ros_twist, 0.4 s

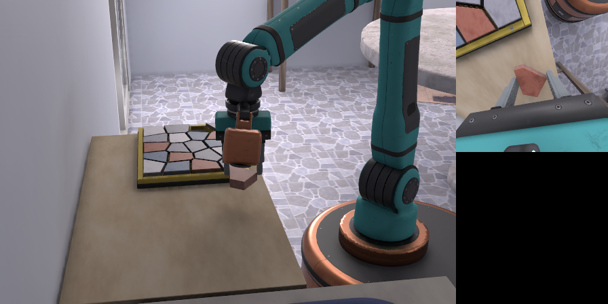R 497 385 879, -1 0 -100, -100 1 1, 57. Camera 548 1505 1423, -2 -91 -41, -100 2 -1

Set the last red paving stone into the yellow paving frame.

twist: {linear: {x: 0.065, y: -0.228, z: 0.001}, angular: {x: -0.01, y: 0.00, z: -1.73}}
gripper: {position: 0.053}
